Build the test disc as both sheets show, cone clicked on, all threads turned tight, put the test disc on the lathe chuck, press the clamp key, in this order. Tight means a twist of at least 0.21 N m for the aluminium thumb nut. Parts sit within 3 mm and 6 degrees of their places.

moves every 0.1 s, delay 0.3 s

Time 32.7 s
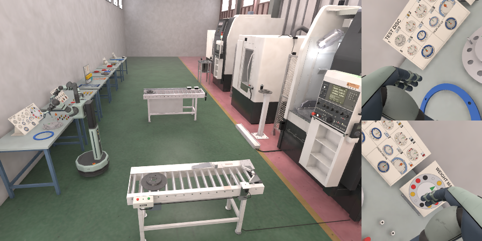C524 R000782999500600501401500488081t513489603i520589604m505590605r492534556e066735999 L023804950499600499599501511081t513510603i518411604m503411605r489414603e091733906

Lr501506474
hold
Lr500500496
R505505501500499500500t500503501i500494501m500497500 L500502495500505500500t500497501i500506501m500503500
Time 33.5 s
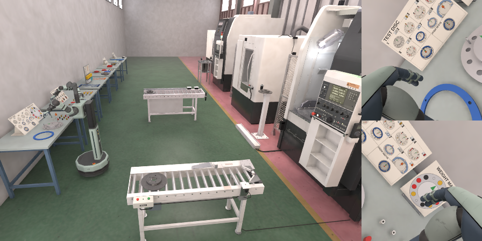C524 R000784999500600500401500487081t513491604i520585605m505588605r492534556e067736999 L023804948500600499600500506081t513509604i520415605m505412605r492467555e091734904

R533549513500493500500t500511500i500489500m500489500 L492526452501533500500t500489500i500510500m500511500
R534552514500493500500t500511500i500489500m500489500 L491529449500534500500t500494500i500504500m500507500
R533553514500493500500t500512500i500495500m500488500 L490530448499534501500t500494500i500503500m500505500
R530553513500492500500t500504500i500496500m500495500 L490529449499534501500t500499500m500501500
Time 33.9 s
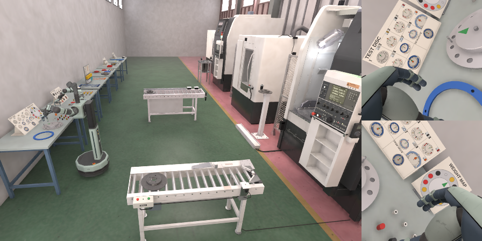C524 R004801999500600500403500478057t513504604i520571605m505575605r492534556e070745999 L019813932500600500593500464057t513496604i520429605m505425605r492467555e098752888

R526553511500492500500t500503500i500498500m500495500 L491527451500534501500t500490499i500506499m500505499r500499499
R520550509500493500500t500499500m500499500 L492523456500533501500t500499500i500501500m500501500r500499500
R512543505500493500500t500508499i500495499m500495499r500500499 L493520462500533501500t500496500i500502500m500502500
R507534503500493500500t500501500i500499500m500499500r500499500 L495515470500530501500t500502500i500498500r500500501
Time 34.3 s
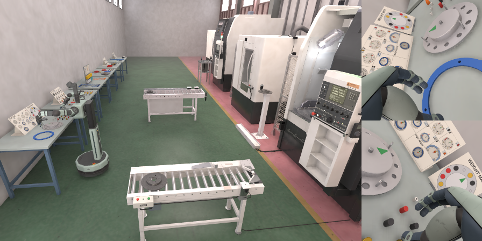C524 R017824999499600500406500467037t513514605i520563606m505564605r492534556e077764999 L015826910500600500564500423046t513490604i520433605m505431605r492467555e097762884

R503525502500495500500t500502500i500499500m500499500 L497510478500525500500t500501500
R501515501500497500500i500502500m500501500 L499505487499517500500
R501506500m500501500
L502500499500501500500
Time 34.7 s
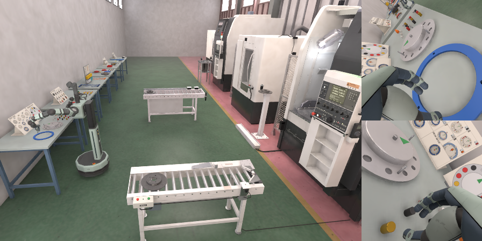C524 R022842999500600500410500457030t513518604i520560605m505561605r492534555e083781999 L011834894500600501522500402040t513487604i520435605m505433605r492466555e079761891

R502499500r500501500 L502499500
hold
hold
R501507500
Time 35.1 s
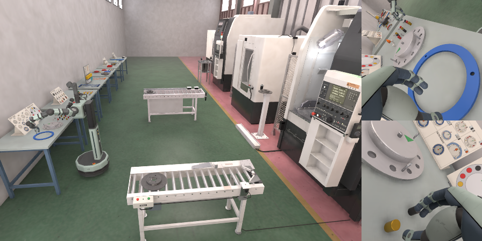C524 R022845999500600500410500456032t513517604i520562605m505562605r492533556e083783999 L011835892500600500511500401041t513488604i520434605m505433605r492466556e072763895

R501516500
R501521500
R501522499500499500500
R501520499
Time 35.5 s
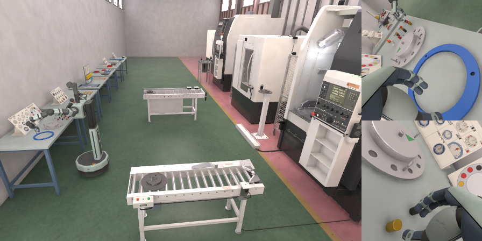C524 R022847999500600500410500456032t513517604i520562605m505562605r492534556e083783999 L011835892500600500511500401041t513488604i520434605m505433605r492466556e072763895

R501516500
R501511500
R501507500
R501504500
